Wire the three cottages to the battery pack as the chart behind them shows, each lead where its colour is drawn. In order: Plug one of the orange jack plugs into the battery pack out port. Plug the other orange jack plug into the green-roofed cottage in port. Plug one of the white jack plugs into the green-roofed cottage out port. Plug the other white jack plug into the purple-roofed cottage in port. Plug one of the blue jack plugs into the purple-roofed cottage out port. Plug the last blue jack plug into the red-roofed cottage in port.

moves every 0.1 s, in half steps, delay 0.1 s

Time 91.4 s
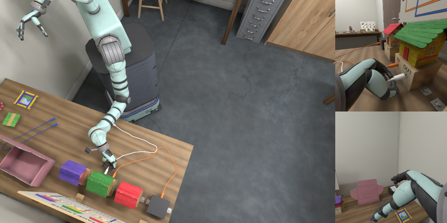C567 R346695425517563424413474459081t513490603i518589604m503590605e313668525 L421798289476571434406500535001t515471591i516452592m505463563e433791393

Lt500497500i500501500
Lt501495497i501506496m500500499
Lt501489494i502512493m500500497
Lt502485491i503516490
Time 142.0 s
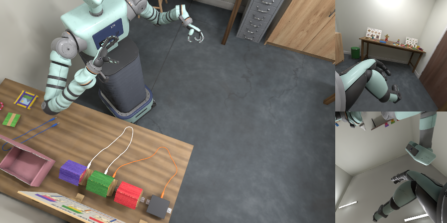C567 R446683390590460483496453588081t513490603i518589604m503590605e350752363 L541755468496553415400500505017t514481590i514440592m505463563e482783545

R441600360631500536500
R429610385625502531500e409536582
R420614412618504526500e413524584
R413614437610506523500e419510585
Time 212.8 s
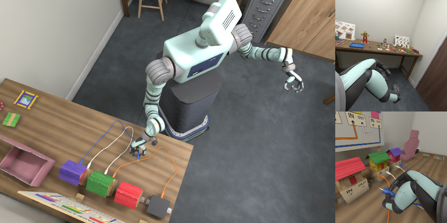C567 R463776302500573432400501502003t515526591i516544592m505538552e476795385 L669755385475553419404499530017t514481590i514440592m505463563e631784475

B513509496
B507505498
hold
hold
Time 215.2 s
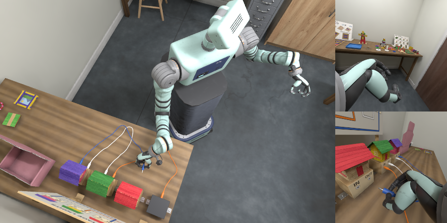C567 R468787289490582443403505523002t514526590i516544593m505537553e493794369 L675755380474553419405500531017t514481590i514440592m505463563e638784471

R496526463509514495500t502518488i505480483
R494520469506510497500t502520487i505479481
R492514469
R489510471500502500500
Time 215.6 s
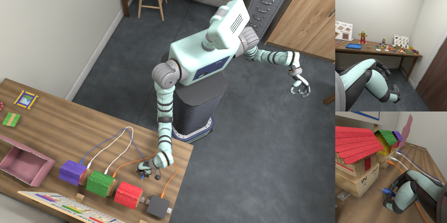C567 R468794280486586452407505535002t514527590i516545593m505537553e497790359 L675755380474553419405500531017t514481590i514440592m505463563e638784471

R491506477
R492502481
R495500489t502518488i505479482
Rt501514491i504482486m500501499e508500497
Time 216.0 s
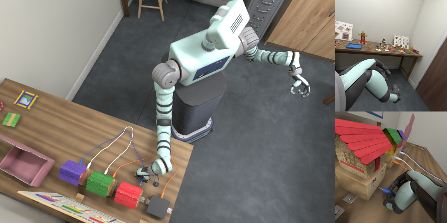C567 R466796274486587452407505536002t514527591i516545593m505537553e495788354 L674755380474553419405500531017t514481590i514440592m505463563e638784471

R498498502t500510494i503486490
Rt500508495i503488491
hold
hold
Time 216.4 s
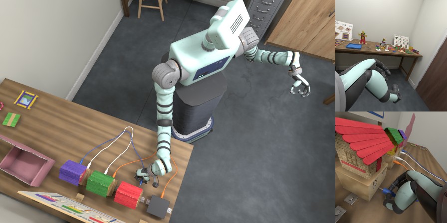C567 R465797273486586452407505536002t514527591i516545593m505538552e496788354 L675755380474553419405500531017t514481590i514440592m505463563e638784471

R498496498502502498500
R498496496506504497500
R498496496508504497500
R498498496508504499500
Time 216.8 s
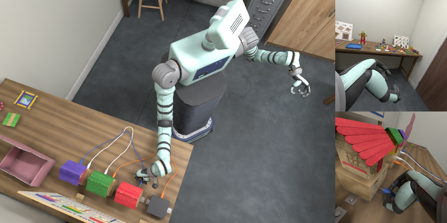C567 R465796273486588454408505538003t514526591i516544593m505538552e497787352 L674755380474553419405500531017t514481590i514440592m505463563e638784471

R498498496
R497496496
R497496496
R497498496
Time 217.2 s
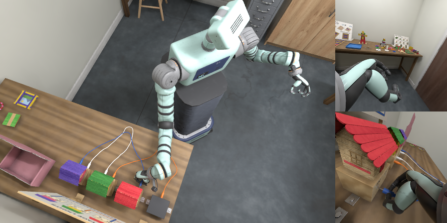C567 R465797272486589458408504540003t514526591i516544593m505538552e498786350 L675755380474553419405500531017t514481590i514440592m505463563e638784471

R497496496
R497496496
hold
R498498498t501511494i503486490m500499501
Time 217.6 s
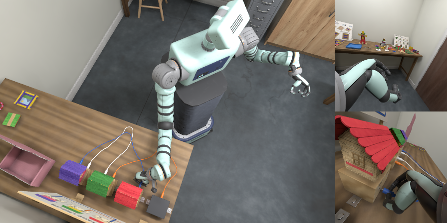C567 R465796270486589458408504540003t514526591i516544593m505538552e498785349 L675755380474553419405500531017t514481590i514440592m505463563e638784471

Rt502513492i504484488
Rt502515491i504482486
Rt502517489i505481484
Rt502519488i505479482
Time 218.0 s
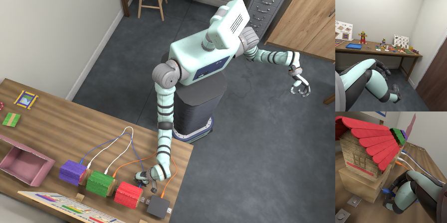C567 R465796270486589457408504540002t514526591i516544593m505537553e498785348 L675755380474553419405500531017t514481590i514440592m505463563e638784471

Ri505480483
R497498496t502517489i504481485
R495498493t502516490i504482486
R495500491t502514491i504483487
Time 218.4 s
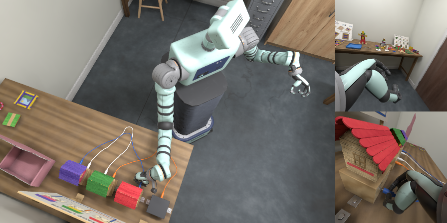C567 R465796270486589457408504540002t514527591i516545593m505537553e498785348 L675755380474553419405500531017t514481590i514440592m505463563e638784471

R497500492
R497498494t502513492i504484488
Rt502510494i503487491
R497500496500500498500t501503498i501495497
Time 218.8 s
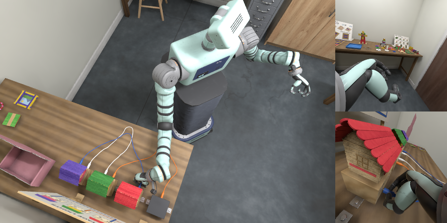C567 R464796269486589457408504540002t513527590i516545593m505537553e497784347 L675755381474553419405500531017t514481590i514440592m505463563e638784471

Rt500499500i500501500
Rt500498500
Rt500498500i500502500
Rt501497500i500502500
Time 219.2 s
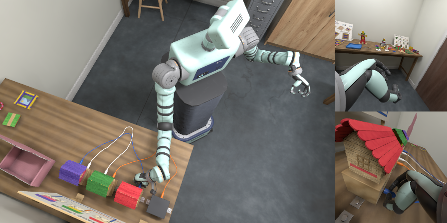C567 R464796268486589457408505540004t513526590i515546593m505537553e497784347 L675755380474553419405500531017t514481590i514440592m505463563e638784471

Rt500494500i499507499m500500501
Rt500495500i499509499m500499505
Rt500499500i499506499m500500505
Rt501503500m500500505
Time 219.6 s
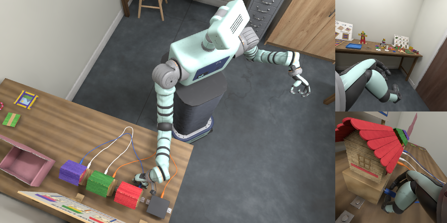C567 R464797268486590458408505540012t513520590i515552592m505537554e497784347 L674755380474553419405500531017t514481590i514440592m505463563e638784471

Rt501504500m500500505
R500496504496500502500t501503500
R501498508490498503500m500500503
R505500513481498506500
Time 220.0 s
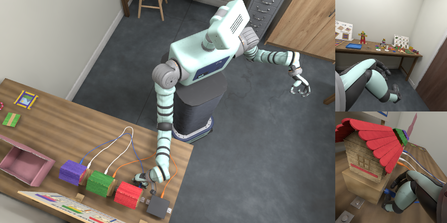C567 R464796268486589456408505539010t514523590i514555592m505537561e497784347 L674755380474553419405500531017t514481590i514440592m505463563e638784471

R506500517475496509500
R506500519472496511500
R506500519473496509500
R504502515481496506500i500499499
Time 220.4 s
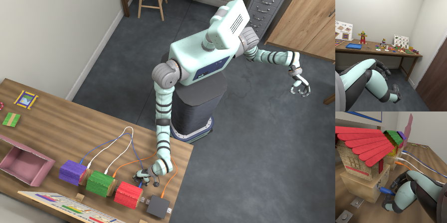C567 R465797271482579441407505536009t515524590i514555592m505537562e494790357 L674755380474553419405500531017t514481590i514440592m505463563e638784471

R503500508489498505500
R502498504494500501500i500499500
hold
hold
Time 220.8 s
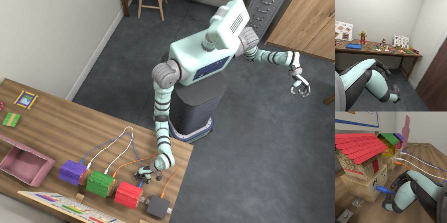C567 R466797273480572433406506534009t515524590i515554591m505537562e491792363 L675755380474553419405500531017t514481590i514440592m505463563e638784471

R498498502t500502500i500497500
Rt500504500i501495500
Rt500504500i501495500
Rt500503500i501495500
Rt500502500i500495500
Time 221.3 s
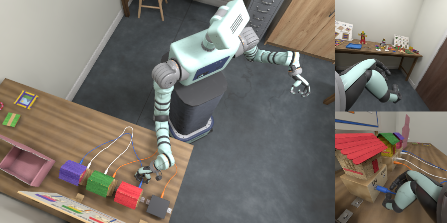C567 R466797273480572433406506534004t515527590i515550592m505537562e491792363 L675755380474553419405500531017t514481590i514440592m505463563e638784471

Ri500495500
Rt500503500i501495499
Rt500504500i501495499
Rt500500499i500499499
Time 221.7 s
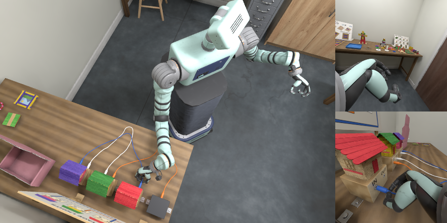C567 R466797273480572433406506534000t515529591i516545592m505537562e491792363 L675755380474553419405500531017t514481590i514440592m505463563e638784471

Rt501506497i501493496m500500499
Rt501511493i502488492m500500497
Rt502515492i503486490
Rt502513493i503487491m500500497
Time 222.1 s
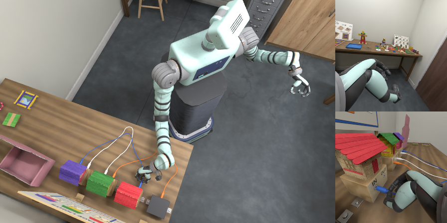C567 R466797273480572433406506534000t515530590i516544592m505537561e491792363 L675755380474553419405500531017t514481590i514440592m505463563e638784471

Rt502514492i503486490m500500497
R498498498t502513493i503487491
Rt501509495i502491494m500500497
Rt501510495i502490494
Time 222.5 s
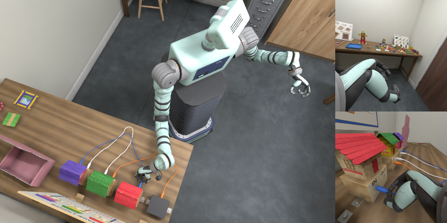C567 R466797273480572433406506534000t515530591i516544592m506537557e491792363 L675755380474553419405500531017t514481590i514440592m505463563e638784471

Rt501511494i502488493m500500498
Rt502513493i503487491m500500498
Rt502515491i503485489
R498498496m500501498
R497498494
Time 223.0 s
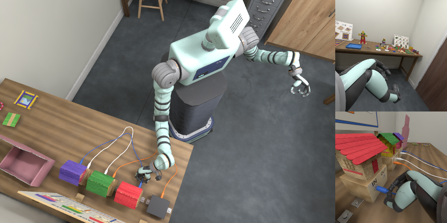C567 R466797273480572433406506534000t514530591i516544592m506537554e491792363 L675755380474553419405500531017t514481590i514440592m505463563e638784471

R495498491
R495500489
R495500487e505496493
R496500485e509496491
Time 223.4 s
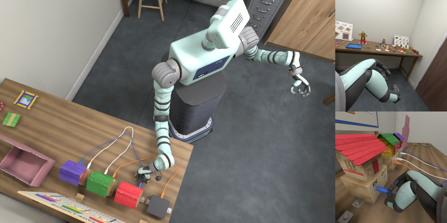C567 R466797272480572433406506534000t513530590i516544592m506538553e491792362 L675755381474553419405500531017t514481590i514440592m505463563e638784470

R494500483e505496491
R494500485
R496500485
R494502483
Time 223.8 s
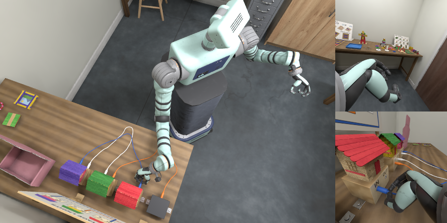C567 R465796271480572433406506534000t513530590i516545592m506538553e493791361 L675755381474553419405500531017t514481590i514440592m505463563e638784470

hold
R494502485
R495502489
R497502494
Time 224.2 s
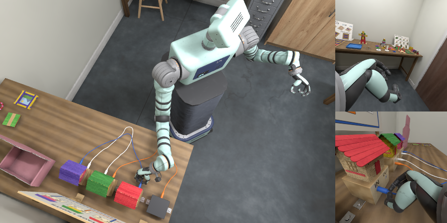C567 R465796271480572433406506534000t513530590i516545592m506538553e492791361 L675755381474553419405500531017t514481590i514440592m505463563e638784470

R498502496
R500502498
hold
R500500500
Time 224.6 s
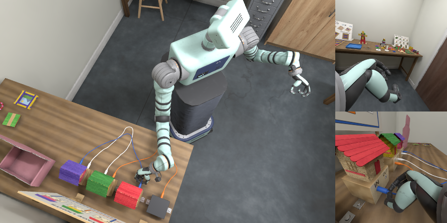C567 R465796271480571433406506534000t513530590i516545592m506538553e493791362 L675755380474553419405500531017t514481590i514440592m505463563e638784470

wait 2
Rt503513493i503487491m500500501
Rt502504497i501498496m500499504
Rt501493501i499511499m500500506
Rt500489500i498515499m500499508
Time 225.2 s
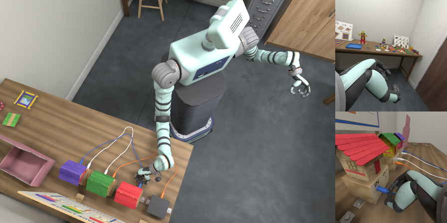C567 R466797271480572433406506534000t514530590i516545591m506537555e493791362 L675755380474553419405500531017t514481590i514440592m505463563e638784471

R498498500t500487501i498515501m500499506
Rt500493500i499508500
Ri500502500
Rm499500501
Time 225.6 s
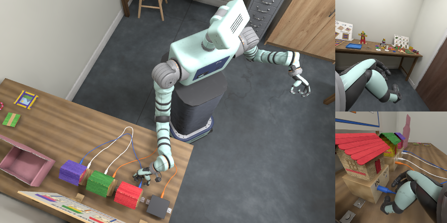C567 R466797271480572433406506534017t514519590i514560591m506536562e493791362 L675755380474553419405500531017t514481590i514440592m505463563e638784471

Rm499501501
hold
R499492506m500501501
R501484512
R505472523
R512458538
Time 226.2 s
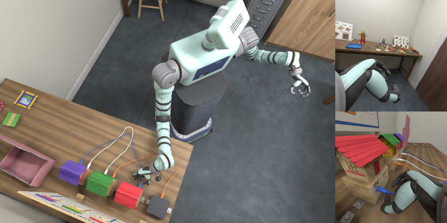C567 R466795272480572433406506534017t514519590i514560591m505537563e493792362 L675755380474553419405500531017t514481590i514440592m505463563e638784471

R515442546m500499500
R516430550e525502507
R517420546t499494500i499506500e529496493
R514410538t498492500i499508500e537490474
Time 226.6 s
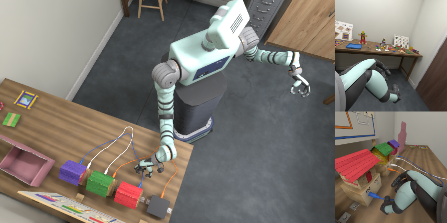C567 R469783282481571433406506534017t514519590i514560591m505537563e499793365 L675755380474553419405500531017t514481590i514440592m505463563e638784471

R512404532i499507500e539482458
R511400529
R509404529500500502500t500498500
R507412527
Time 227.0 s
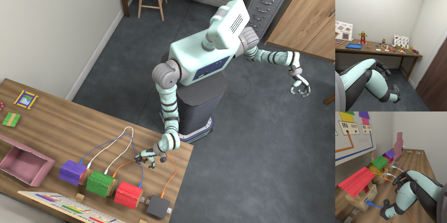C567 R472763290481572433406506534028t512511590i513567591m505536563e507789357 L675755380474553419405500531017t514481590i514440592m505463563e638784471

R505428523
R502452514
R499474508
R498488504
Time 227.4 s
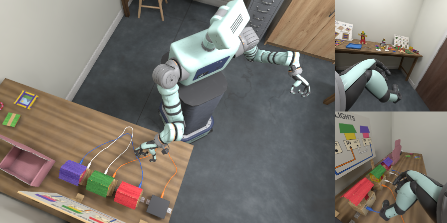C567 R474748294480571433406506533029t513510591i513568591m505536563e514782348 L675755380474553419405500531017t514481590i514440592m505463563e638784471

hold
hold
hold
hold
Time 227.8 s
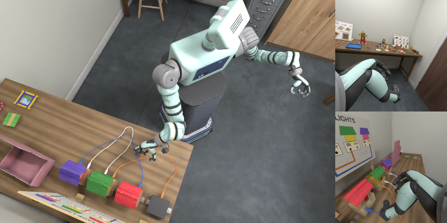C567 R474747295480571433406506534029t513510591i513568591m505536563e514781347 L675755380474553419405500531017t514481590i514440592m505463563e638784471

hold
hold
hold
hold
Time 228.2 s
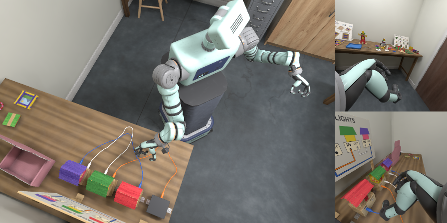C567 R474747295480571433406506534029t513510591i513568591m505536563e514781347 L675755380474553419405500531017t514481590i514440592m505463563e638784471

hold
hold
hold
hold
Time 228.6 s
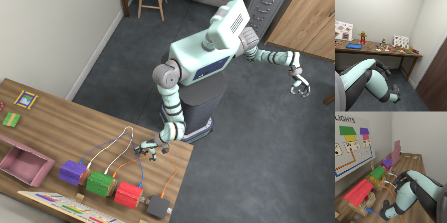C567 R474747295480571433406506534029t513510591i513568591m505536563e514781347 L675755380474553419405500531017t514481590i514440592m505463563e638784471

done
